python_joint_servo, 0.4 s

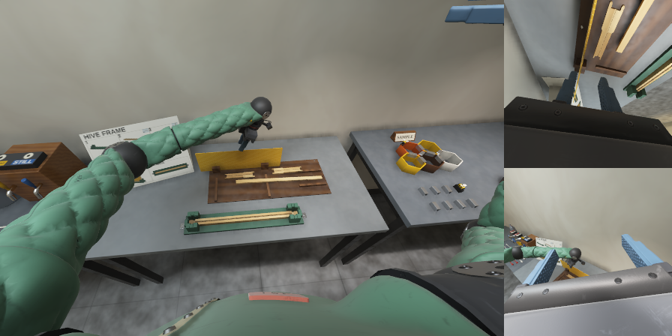R joints 18 50 42 136 -88 80 -3, 522 -473 732, 82 54 -16, 56 -82 12, 110. L joints 65 11 -79 82 -126 114 -27, 788 -66 189, 2 42 -91, -100 5 0, 38. Torso joints 881. Head -9 50. Camera 141 -20 809, 63 -9 -77, -15 -99 0
right.servo_j([0.319, 0.867, 0.731, 2.374, -1.542, 1.388, -0.054])
right.gripper.move(0.110)
left.servo_j([1.139, 0.186, -1.387, 1.433, -2.195, 1.986, -0.467])
left.gripper.move(0.038)
torso.move(0.881)
head.move(-0.153, 0.873)

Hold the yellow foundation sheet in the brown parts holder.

right.servo_j([0.321, 0.869, 0.730, 2.375, -1.542, 1.387, -0.050])
left.servo_j([1.182, 0.169, -1.442, 1.384, -2.171, 1.966, -0.482])
torso.move(0.880)
